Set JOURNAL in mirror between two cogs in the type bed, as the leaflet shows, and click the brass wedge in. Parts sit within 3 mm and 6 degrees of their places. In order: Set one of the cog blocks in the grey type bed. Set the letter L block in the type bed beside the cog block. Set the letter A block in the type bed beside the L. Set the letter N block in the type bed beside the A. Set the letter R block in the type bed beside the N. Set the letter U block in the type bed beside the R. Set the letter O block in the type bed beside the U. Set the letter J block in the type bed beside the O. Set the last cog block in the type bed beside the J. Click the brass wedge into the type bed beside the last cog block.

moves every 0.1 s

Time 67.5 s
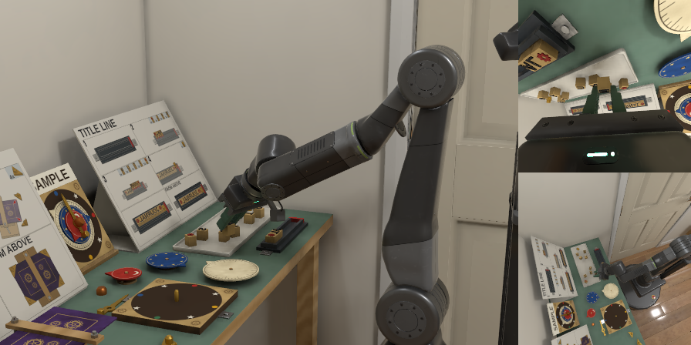C515 R482634650454575547429500430021e575544580

R513490507500514500500
R521494511500522500500
R527497513500528500500
R531499514500532500500
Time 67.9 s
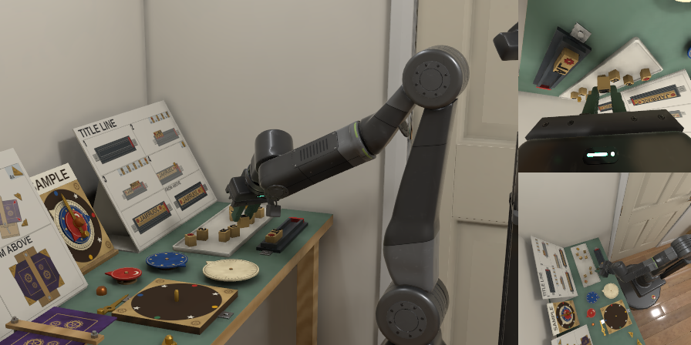C515 R492632655473576560408500460021e577544579

R532500515500534500500
R532501516500534500500
R531503515500533500500
R529504514501531499500
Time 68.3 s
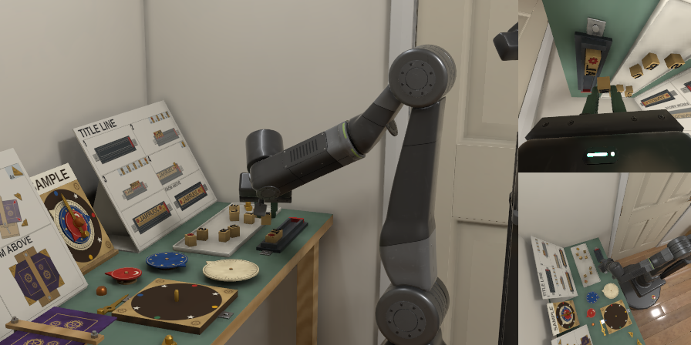C515 R506632662506576565400499510021e572544582

R524505512500525499500
R518506508500519499500
R511504505500512500500
R505502502500505500500
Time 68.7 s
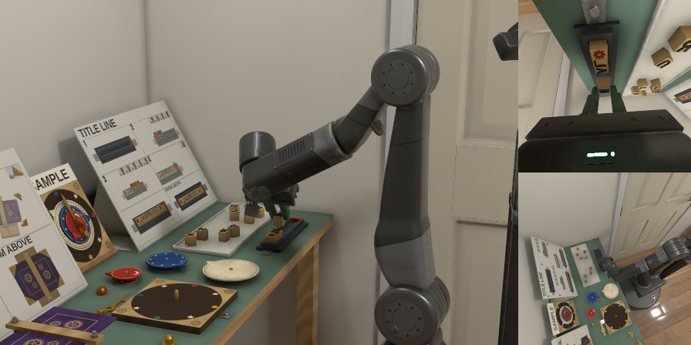C515 R513634666522575562406499534021e565545585

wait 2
R500500500500500500500
hold
R500501500
R500505499
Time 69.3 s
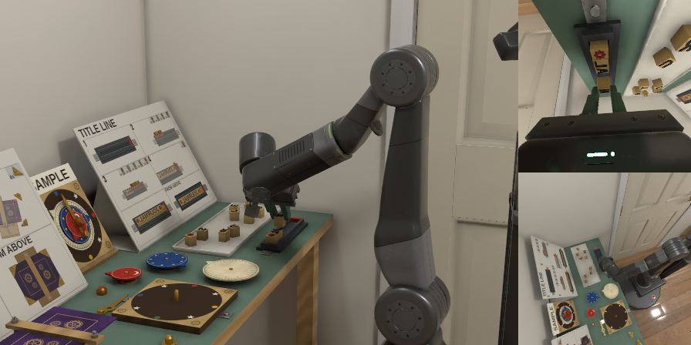C515 R513635666522575562406500534021e564545585

R500509499
R500511499
R500512499
R500510499
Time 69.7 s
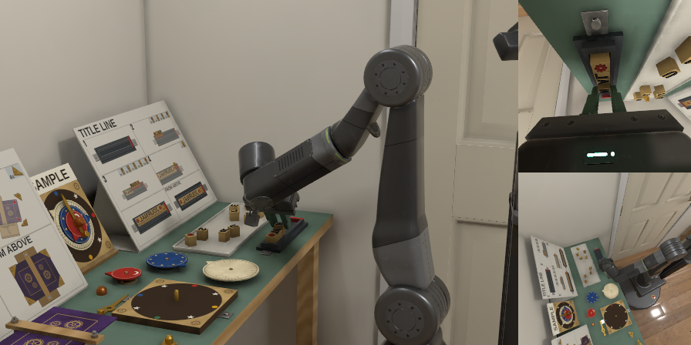C515 R513640665523575562406500534021e562545586

R499507499
R499504498
R499503498500500500515
hold
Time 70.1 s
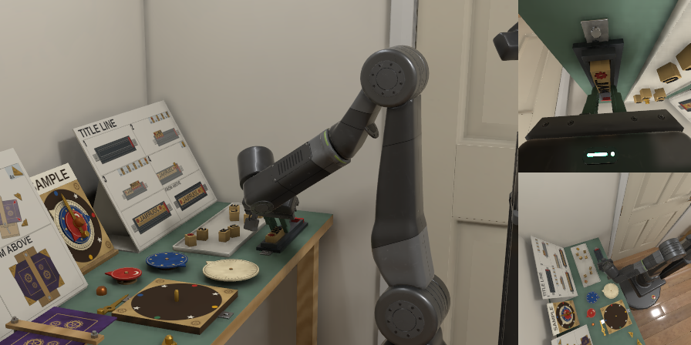C515 R513642665523575562406500535021e560545587

R500501499
hold
hold
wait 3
R500496500500500500491
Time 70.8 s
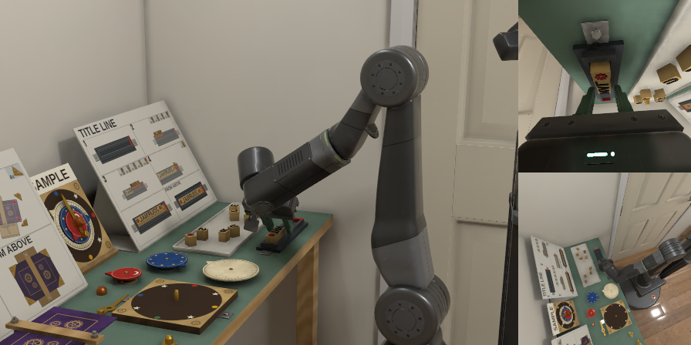C515 R513642665523575562406500534036e560545587

R500492500
R500488499
R500485499
R498485500500498500500
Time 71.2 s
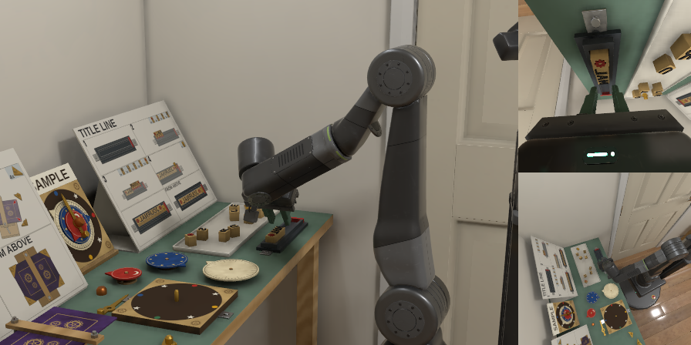C515 R512636665522575562406500534027e563545585

R496487500500494500500
R488491499500486500500
R481495498501477500500
R476498498501470500500
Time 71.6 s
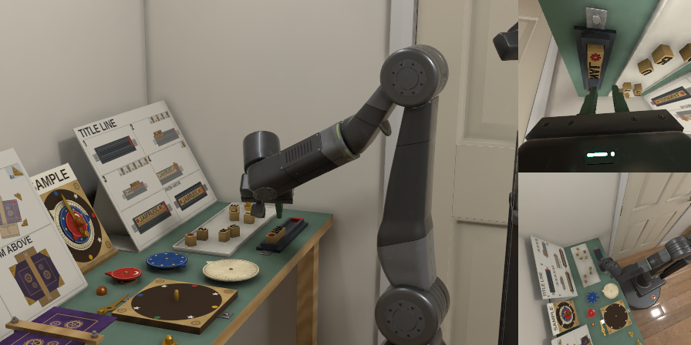C515 R506633664505575566400500508027e568544583

R473499497500466500500
R471499497500465500500
R471499497501465501500
R472500497500466501500
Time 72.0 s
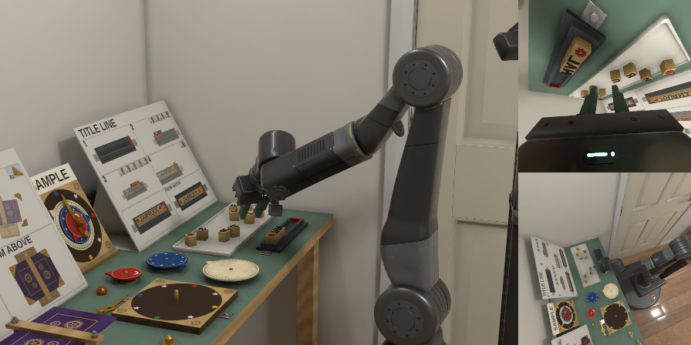C515 R493633663471575560410500456027e573544581

R474500497500468500500
R476500498500471500500
R479501499500474501500
R481501499501477501500
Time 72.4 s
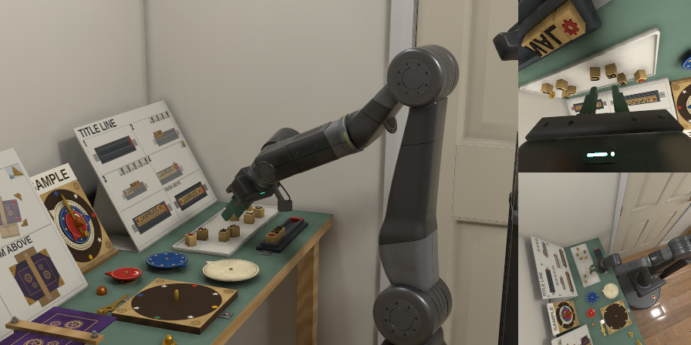C515 R483633662448574542436500423027e572544582

R483501498501479500500
R485502497500481500500
R490501498500487500500
R495500499500493500500
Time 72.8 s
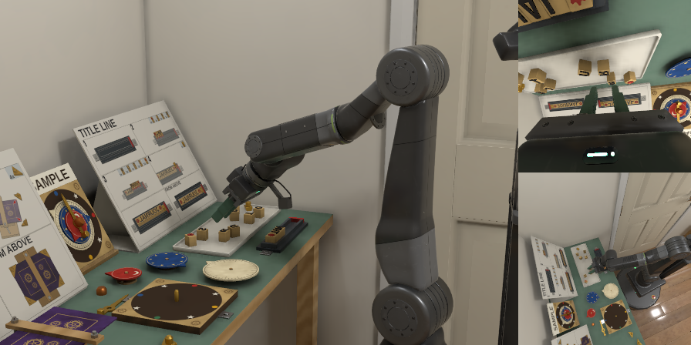C515 R478634661440574530456500410027e568544584

R498500499
hold
hold
hold
R500503499
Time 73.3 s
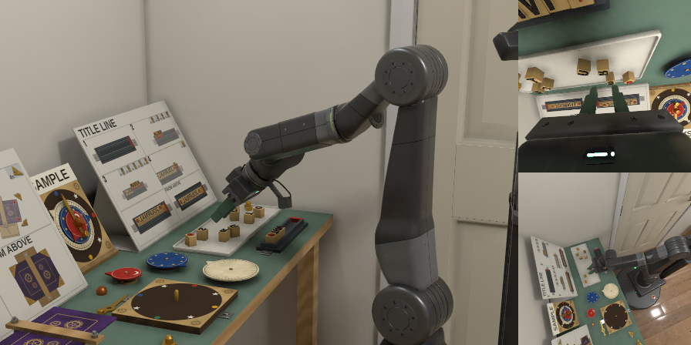C515 R477634661439574529457500410027e567544585

R500507499
R500511499
R500514499
R500513499
